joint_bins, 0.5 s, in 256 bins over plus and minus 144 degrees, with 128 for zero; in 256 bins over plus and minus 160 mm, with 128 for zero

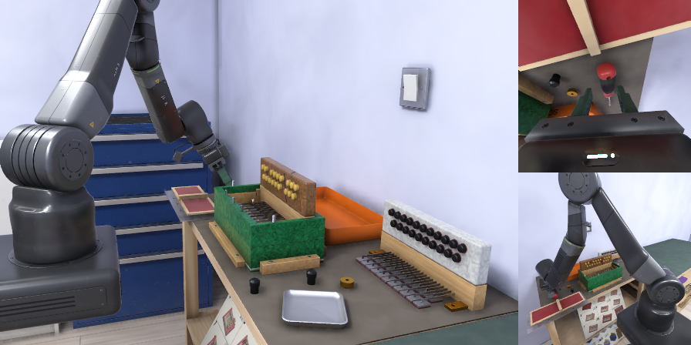R joints -51 47 102 -62 29 -65, 493 336 51, 50 -6 -87, 15 99 2, 46. Torso joints 487. Base. Camera 161 -893 387, 32 92 -23, 95 -32 1

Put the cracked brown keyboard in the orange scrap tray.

131 117 124 152 138 139 107 128 128 128 128
